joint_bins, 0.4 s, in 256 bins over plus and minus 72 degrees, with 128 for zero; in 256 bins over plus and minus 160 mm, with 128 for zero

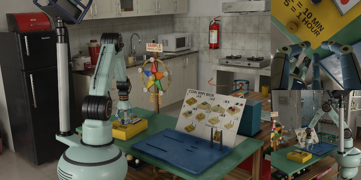R joints -31 31 115 -3 30 99, 375 233 115, -1 1 -100, 41 -91 -1, 28, tips 0 -22 147, 19 11 146, -18 11 146. Torso joints 313. Base. Camera -834 -1096 804, 68 69 -26, 70 -71 -5

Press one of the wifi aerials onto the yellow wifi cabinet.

151 125 129 131 129 66 53 128 128 128 128 128 128 128 128 128 128 128 128 128
